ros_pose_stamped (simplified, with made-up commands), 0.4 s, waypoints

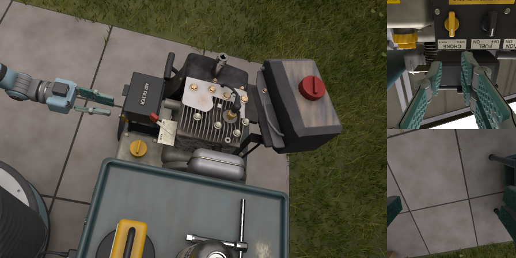R 454 -212 583, 0 0 -100, 0 100 0, 120. L 280 458 519, 97 23 0, -23 97 0, 26. Camera 513 90 1329, 2 46 -89, 91 36 21
right_pose: {position: {x: 0.4541, y: -0.2119, z: 0.5831}, orientation: {x: 0.000, y: -1.000, z: 0.000, w: 0.000}}
right_gripper: {position: 0.1200}
left_pose: {position: {x: 0.2795, y: 0.4584, z: 0.5188}, orientation: {x: -0.081, y: 0.702, z: 0.083, w: 0.702}}
left_gripper: {position: 0.0258}

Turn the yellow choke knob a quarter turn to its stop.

right_pose: {position: {x: 0.4543, y: -0.2118, z: 0.5451}, orientation: {x: 0.000, y: -1.000, z: 0.000, w: 0.000}}
left_pose: {position: {x: 0.2788, y: 0.4583, z: 0.4799}, orientation: {x: -0.081, y: 0.702, z: 0.083, w: 0.702}}
